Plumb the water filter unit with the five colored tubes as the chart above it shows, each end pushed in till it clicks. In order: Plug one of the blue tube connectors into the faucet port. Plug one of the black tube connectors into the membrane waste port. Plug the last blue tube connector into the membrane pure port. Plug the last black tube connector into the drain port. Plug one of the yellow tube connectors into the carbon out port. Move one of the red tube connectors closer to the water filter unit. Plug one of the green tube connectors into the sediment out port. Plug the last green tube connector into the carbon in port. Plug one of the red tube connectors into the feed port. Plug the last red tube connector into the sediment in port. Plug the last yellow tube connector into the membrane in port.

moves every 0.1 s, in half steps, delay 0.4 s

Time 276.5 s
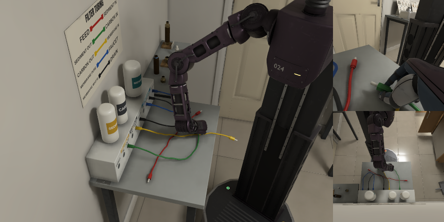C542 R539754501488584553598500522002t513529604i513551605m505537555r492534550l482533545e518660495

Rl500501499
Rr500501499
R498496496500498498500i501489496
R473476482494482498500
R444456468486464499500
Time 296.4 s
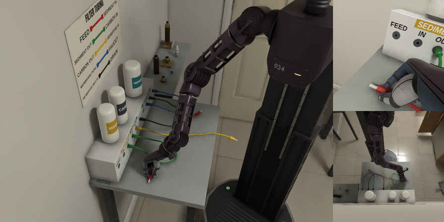C542 R486757435490590457403500524003t513527605i513548606m505537559r492533553l483532548e534676496

R523470456497498486500t502518494i503481493r500500498e481486491
R525476454497496486500t502515495i503484494m500500498e483490487
R514488473497498492500m500501498r500501498l500501499e491494491
R505498492e498500496
Rl500501499
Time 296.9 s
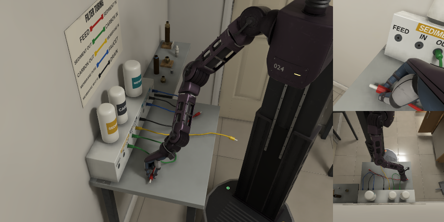C542 R488754431493590457403504525003t512527605i514548606m505537555r492533550l482533545e533675496

hold
Rr499501500l500501499
hold
R513496479500498494500
R530492442497494484500
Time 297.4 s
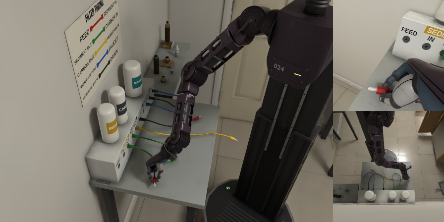C542 R490752426498589455403510523003t511527605i516548607m505538552r492534548l482534543e531673494

R544490411495490478500t503515495r500501499
R550490401496486476500
R550492401496488474500e497496428
R548494401496490472500e499494420
R540490405494500470500t504517495i501483493e505492420
R527484416494512466500t504520494i501481492
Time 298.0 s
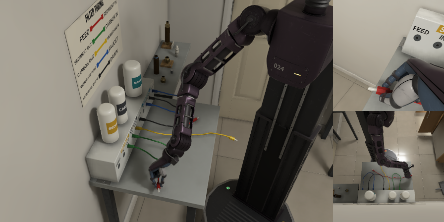C542 R496750417508588454404519519003t510527605i516548607m505538552r491535547l482535543e531674489

R504480444494528468500t504517494i500483493r500501500
R484478475494538474500t504515495i498485494
R468476506495546482500t506516495i499484493
R460476527495548488500t507514496i498485494
R456478539495550490500
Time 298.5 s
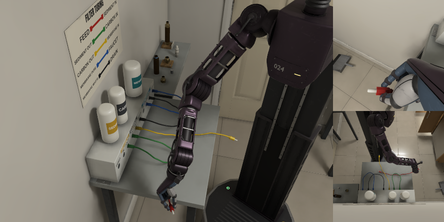C542 R507747390532580449413546517002t509528605i517548606m505538552r491536547l482535542e532672466

R457478541493548492500
R457480543496550494500
R457482545496550496500e488498531
R461484547496550498500e490498531
R463484548496550498500
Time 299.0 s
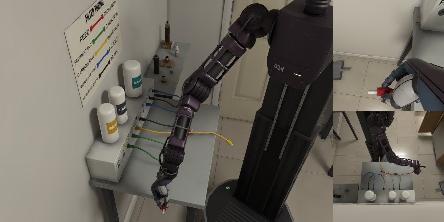C542 R498742393521573435431558543003t508528604i517548606m505538552r492536547l482535542e531671469

R469488550498550498500
R474492556500550500500
R478494556502550502500
R480496557504550502500t507515495
R480498559504550502500e521516509
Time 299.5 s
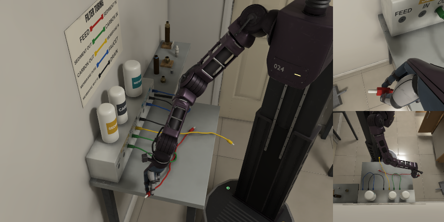C542 R486738404493570429458563566003t509528605i516548606m505538552r492536547l482535542e529671477

R478502560504550502500e528522500
R476508556504548500500t507517495i500483493e531524488
R471512548502542500500t507520494i500481492e527518476
R470516536500532500500t507517495i500483493e520510473
R471516524498524502500t507519493i500481491e508500471
